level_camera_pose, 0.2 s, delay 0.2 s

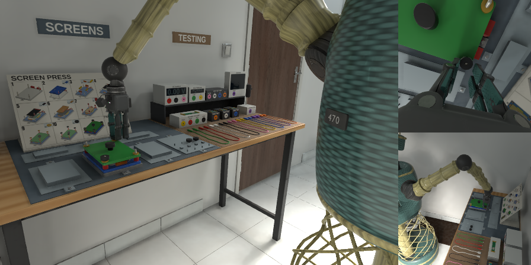R -291 285 911, 0 100 0, -69 0 72, 30. Base. Camera 349, 1 29 96, 100 -3 0
R427571478500600500431500572030 B500500500

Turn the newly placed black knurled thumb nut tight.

R419571470500600500431500572030
